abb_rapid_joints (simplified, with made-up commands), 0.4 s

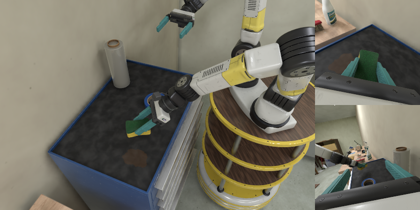R joints 42 -6 -9 135 76 84 44, 451 -236 266, 71 69 -13, 70 -72 1, 110. L joints 36 26 51 123 61 -26 102, 687 115 84, 76 -7 -65, -10 -100 0, 53. Camera 713 699 819, -13 -67 -73, -97 24 -5
T_ROB_R: MoveAbsJ [42.0,-5.6,-9.3,134.7,76.2,84.2,43.5], v10, fine, tool0;
T_ROB_R: g_MoveTo 110.0;
T_ROB_L: MoveAbsJ [36.4,25.9,50.7,122.8,61.5,-26.2,102.1], v10, fine, tool0;
T_ROB_L: g_MoveTo 52.8;

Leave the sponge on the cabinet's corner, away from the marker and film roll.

T_ROB_L: MoveAbsJ [35.9,24.8,52.3,125.6,60.7,-28.3,105.2], v60, fine, tool0;
T_ROB_L: g_MoveTo 51.3;
